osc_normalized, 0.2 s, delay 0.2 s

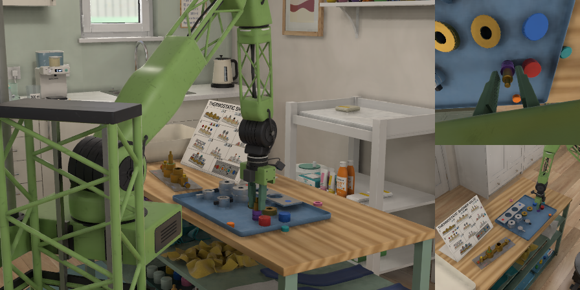R 644 -182 40, 0 0 -100, -50 -86 0, 32. Base. Camera -1179 -705 628, 92 33 -20, 34 -94 0

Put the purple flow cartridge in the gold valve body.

[0.000, 0.000, 0.000, 0.000, 0.000, 0.000, 0.83, 0.000, 0.000, 0.000]
